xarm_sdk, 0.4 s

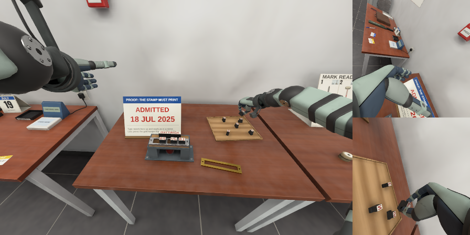R 629 -421 107, 25 -21 -95, 93 32 17, 4, tips 12 27 104, 14 50 105, 6 37 54, -8 34 49. L 476 159 381, 86 -46 -21, -34 -84 42, 81, tips 13 10 103, 18 -89 104, 3 -89 105, -11 -90 102. Base. Camera 138 -10 476, 79 -8 -61, -10 -100 0
right.set_servo_cartesian([629.1, -420.6, 107.4, 169.7, 16.1, 106.1])
right.set_gripper_position(43)
right.move_thumb(12.5, 26.9, 104.2)
right.move_index(13.7, 50.3, 105.1)
right.move_middle(5.8, 36.8, 54.4)
right.move_ring(-8.2, 33.6, 49.5)
left.set_servo_cartesian([476.3, 158.7, 381.2, 116.9, -61.6, 37.8])
left.set_gripper_position(850)
left.move_thumb(12.6, 10.3, 103.3)
left.move_index(17.7, -89.0, 104.3)
left.move_middle(3.4, -89.5, 105.3)
left.move_ring(-10.6, -90.1, 102.1)
base.move(0.0, 0.0, 0.0)

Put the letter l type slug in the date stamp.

right.set_servo_cartesian([599.2, -345.1, 128.8, 166.7, 25.8, 135.7])
right.set_gripper_position(2)
right.move_thumb(13.6, 39.4, 100.5)
right.move_index(15.4, 38.4, 100.6)
right.move_middle(5.7, 37.3, 53.3)
right.move_ring(-8.2, 34.1, 48.4)
left.set_servo_cartesian([477.5, 158.7, 380.7, 116.9, -61.5, 37.8])
